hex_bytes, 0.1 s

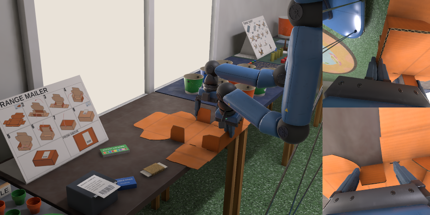R 219 713 1679, -8 99 -12, 84 0 -55, 94. L 291 699 1460, 18 93 33, -83 -4 56, 7. Base. Camera 1513, 0 37 93, 100 -1 0

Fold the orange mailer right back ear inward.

7F684A7998008008000127F88098047F18057D2FFF800800800
